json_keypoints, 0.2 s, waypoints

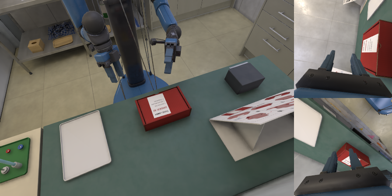R 436 -140 998, 37 6 -93, -68 70 -23, 38. L 483 75 1016, 86 -50 0, 0 0 -100, 50. Base. Camera 931 -118 1514, -55 10 -83, 32 94 -10
{"right": {"points": [391.3, -147.4, 1109.5, 455.9, -160.1, 1005.1, 416.5, -119.5, 991.9]}, "left": {"points": [379.2, 135.3, 1016.1, 483.0, 74.9, 980.9, 483.0, 74.9, 1051.2]}, "base": [0.0, 0.0, 0.000]}

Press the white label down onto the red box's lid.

{"right": {"points": [367.2, -191.1, 1109.7, 432.7, -212.2, 1006.3, 402.5, -156.7, 995.6]}, "left": {"points": [378.7, 134.9, 1016.2, 482.5, 74.7, 980.9, 482.6, 74.7, 1051.2]}, "base": [0.0, -0.1, 0.000]}
